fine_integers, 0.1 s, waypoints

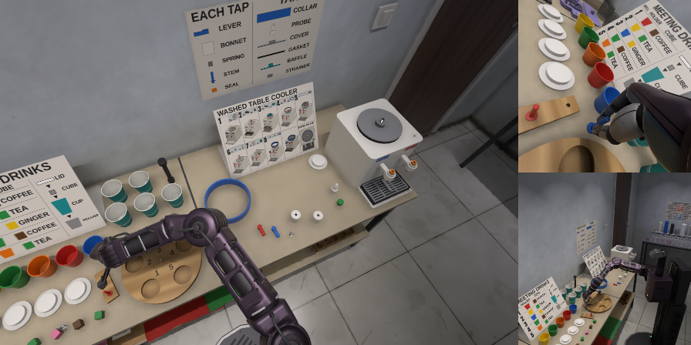R 622 -16 95, 0 0 -100, 95 30 0, 0, tips 13 32 104, 14 47 106, 6 38 53, -8 35 48, -18 35 43. Base. Camera 129 -124 988, 31 -43 -85, -79 -62 2
62233,-1639,9476,18554,25328,56,0,1305,3166,10438,1404,4693,10572,563,3786,5284,-809,3522,4774,-1816,3468,4314,0,0,0

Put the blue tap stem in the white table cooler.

60154,-7087,10476,18628,25239,9,0,1441,4064,10137,1534,3734,10238,563,3802,5257,-824,3368,4917,-1769,3389,4387,18,24,1
